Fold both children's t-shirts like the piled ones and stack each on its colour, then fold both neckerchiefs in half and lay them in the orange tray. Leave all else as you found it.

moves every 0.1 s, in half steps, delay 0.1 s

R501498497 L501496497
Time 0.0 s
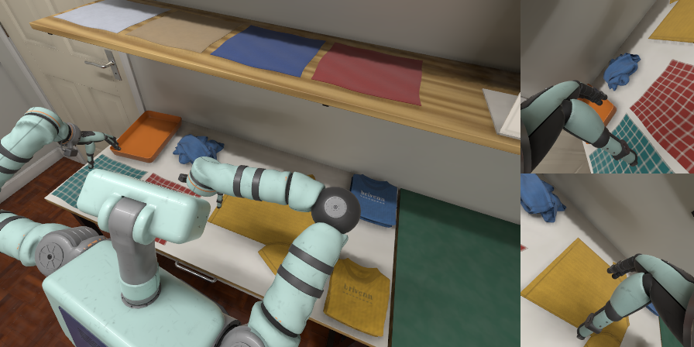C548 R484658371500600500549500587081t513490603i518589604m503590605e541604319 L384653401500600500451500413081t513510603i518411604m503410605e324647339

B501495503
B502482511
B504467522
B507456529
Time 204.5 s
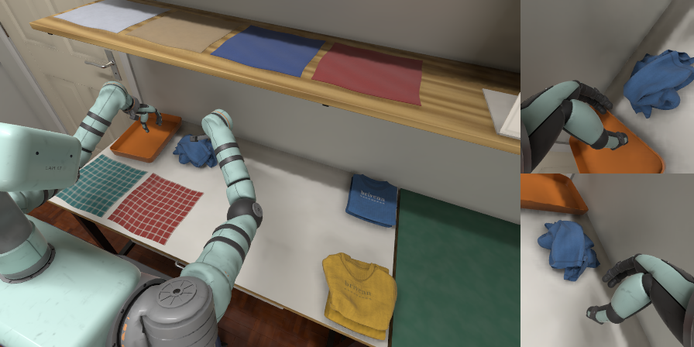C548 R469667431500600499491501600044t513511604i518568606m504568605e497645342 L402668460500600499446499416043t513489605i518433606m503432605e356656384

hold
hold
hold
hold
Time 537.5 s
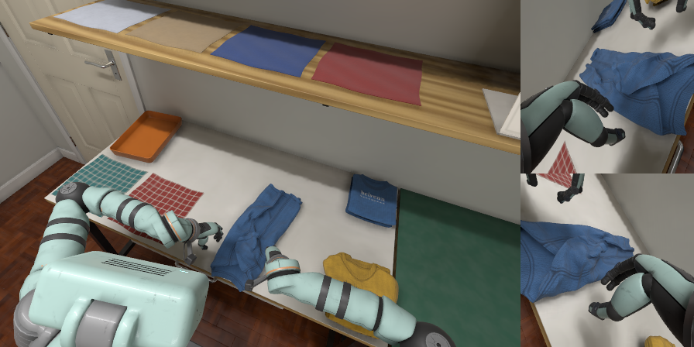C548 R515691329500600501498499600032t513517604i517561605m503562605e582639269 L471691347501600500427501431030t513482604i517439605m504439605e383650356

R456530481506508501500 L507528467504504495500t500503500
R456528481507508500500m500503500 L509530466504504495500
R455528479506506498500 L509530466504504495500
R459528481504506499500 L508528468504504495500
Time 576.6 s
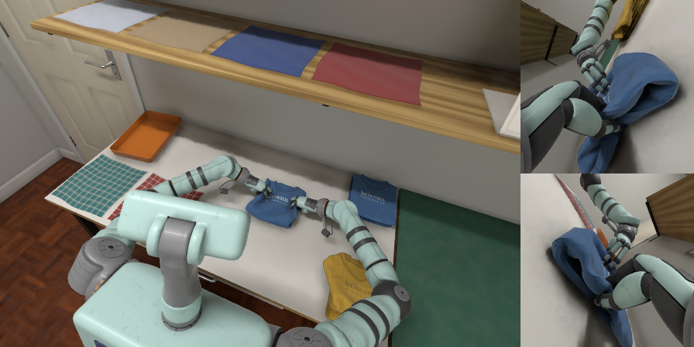C548 R542707394467586540418453533002t512529606i519544606m503544607e589672300 L515706406543590508416537539001t512471605i518457606m503457606e415682377

Rt506539478i496474486m501485491
Rt507543473i496471482m501483489
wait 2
R499492498 L499492498
R501486497 L499488498
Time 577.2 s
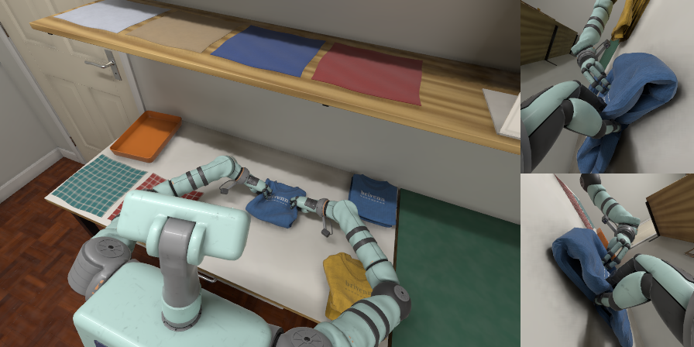C548 R542707394467586540418453533000t512531605i518543606m503544607e589672300 L515706406543590508416537539001t512471605i518457606m503457606e416682377

R501484497 L499486498
R499484498 L499484498
R498482497 L499484498
R498482497 L498484497
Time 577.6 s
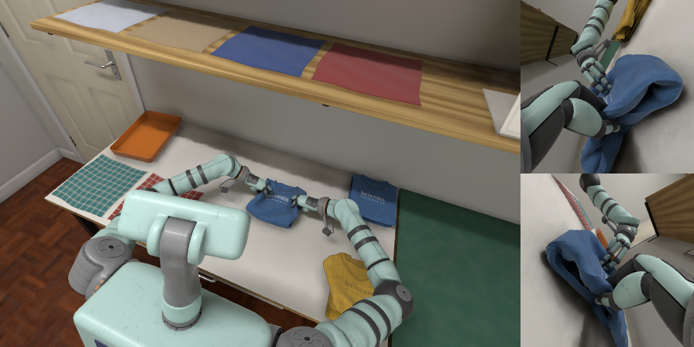C548 R542704394467586540418453534000t512531605i518543606m503544607e590671300 L515704406543590508415537539001t512471605i518457606m503457606e415681378

R499484498 L498484497
R501484497 L497484499
R501478497498500497500 L497480499
R499472498496500491500 L497474499
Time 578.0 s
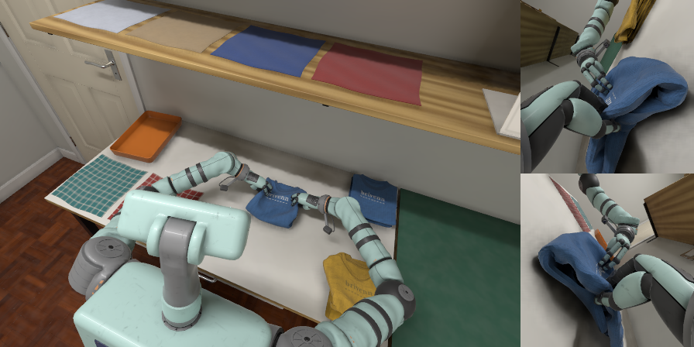C548 R542701394467586540418453533000t512531605i518543606m503544607e590669299 L515701406543590508415537539001t512471605i518457606m503457606e415680378

R499470498495500489500 L496472498
R498472497495500489500 L498472497
R499472496495500489500 L499474498
R501472497496500491500 L497474499
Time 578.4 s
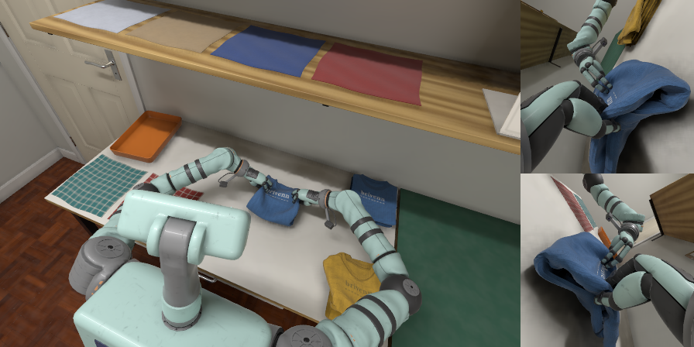C548 R542696394474589537415461535000t512531605i518543606m503544607e592663301 L515696406543590508415537539001t512471605i518457606m503457606e415677379

R499482498498500494500 L496482498
hold
L499498498
hold
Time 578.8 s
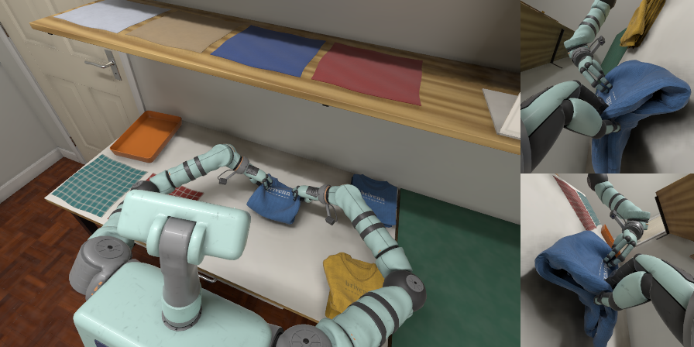C548 R543692393478591535413466536000t512531605i518543606m503544607e592659301 L515692406543590508416537539001t512471605i518457606m503457606e414675380

hold
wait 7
R499480503501500497500 L499480503503498501500
R499464506502502496500 L499464506505498504500
R499460506502502496500 L499458506506498506500
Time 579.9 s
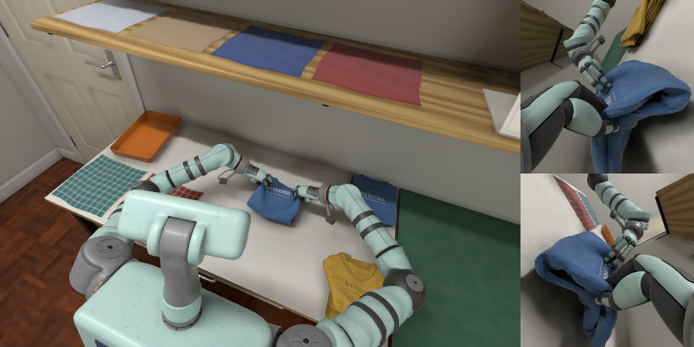C548 R543691394479591535413466536000t512531605i518543606m503544607e592658302 L515691407543590509415536539001t512471605i518457606m503457606e414674380

R499460506502502496500e496474512 L501458504507498503500
R499458506504502495500 L500458507507500503500
R499460506504500495500 L500462507507500503500
R499476503 L499478503
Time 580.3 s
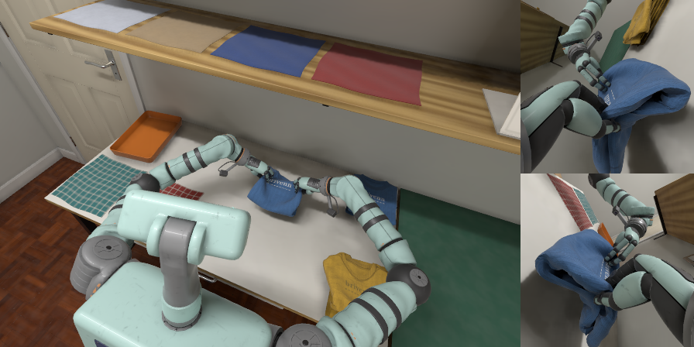C548 R543683396483591538412468536000t512531605i518543606m503544607e592652303 L515683409539591514414531540001t512471605i518457606m503457606e416668382

hold
L499496498
hold
hold
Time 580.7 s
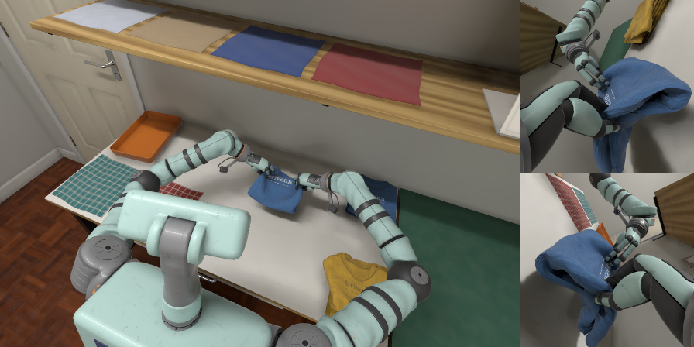C548 R543680397483591538412469536000t512531605i518543606m503544607e592651303 L515680410539591515413530540001t512471605i518457606m503457606e416666383

B500497500
B501490500
B502480500
B504469500
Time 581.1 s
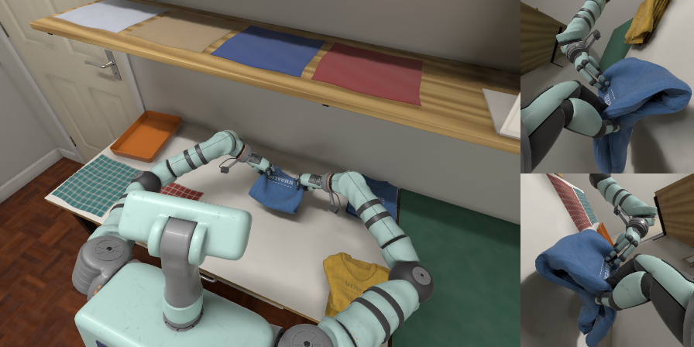C548 R545680396484591538412469536000t512531605i518543606m503544607e594651303 L517680409539591515414531540001t512471605i518457606m503457606e418666382

B505460500
R507498496 B505453500
B505446500
B506441499
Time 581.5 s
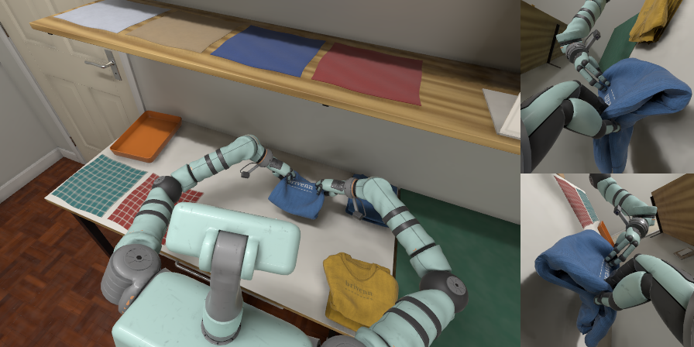C548 R564680391483591538412469536000t512531605i518543606m503544607e610651298 L536680404539591515413530540001t512471605i518457606m503457606e435666378

B507437499
B507435500
B507435500
B506436500
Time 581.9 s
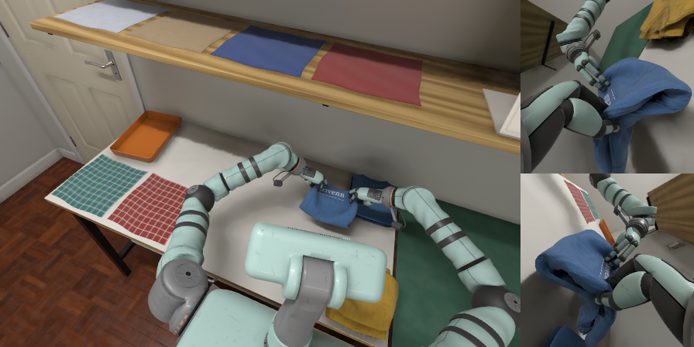C548 R592680382483591538412469536000t512531605i518543606m503544607e637651290 L564680395539591515413530540001t512471605i518457606m503457606e461666370

B506439500
B506443499
L494496499500500500500 B506449499
B505457500
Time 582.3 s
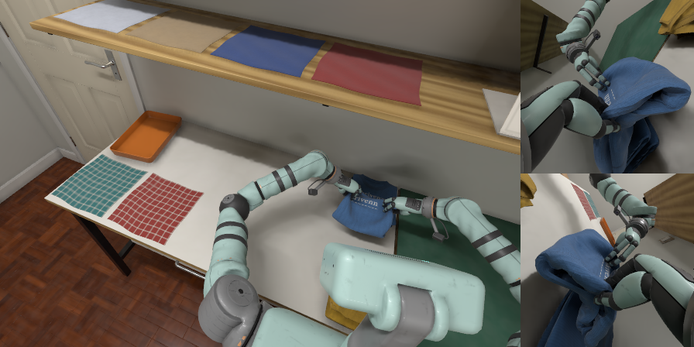C548 R618680374483591538412469536000t512531605i518543606m503544607e663651282 L590680387539591515413530540001t512471605i518457606m503457606e488666362

B504465500
B502474500
B501483500
hold
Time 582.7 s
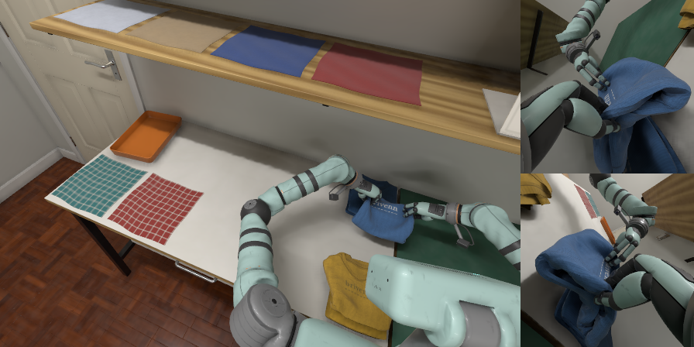C548 R632680370483591538412469536000t512531605i518543606m503544607e680651277 L604680383538591515413530540001t512471605i518457606m503457606e505666357

hold
hold
hold
hold
